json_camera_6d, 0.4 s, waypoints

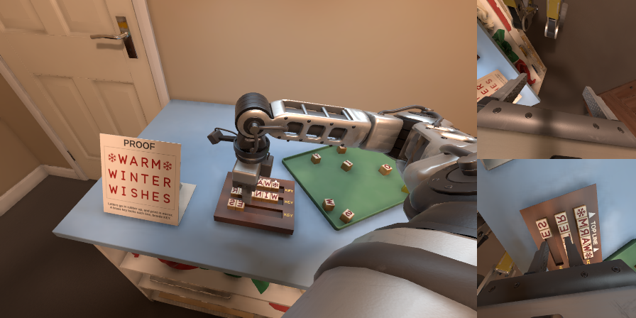R 25 78 508, 0 73 68, 27 -66 70, 32. L -298 146 130, 0 73 68, -79 42 -44, 110. Base. Head -37 43. Camera 473, 0 -73 -68
{"right": {"position": [0.025, 0.078, 0.508], "rotation": [-0.963, -0.182, 0.197, 0.269, -0.657, 0.704], "gripper": 0.032}, "left": {"position": [-0.298, 0.146, 0.130], "rotation": [0.608, 0.541, -0.582, -0.794, 0.415, -0.444], "gripper": 0.110}, "base": [0.000, 0.000, 0.000], "head": [-0.653, 0.751]}

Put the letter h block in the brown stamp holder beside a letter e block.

{"right": {"position": [0.141, 0.023, 0.565], "rotation": [-0.748, -0.452, 0.487, 0.664, -0.509, 0.548], "gripper": 0.032}, "left": {"position": [-0.298, 0.146, 0.130], "rotation": [0.608, 0.541, -0.581, -0.794, 0.415, -0.444], "gripper": 0.110}, "base": [0.000, 0.000, 0.000], "head": [-0.653, 0.751]}
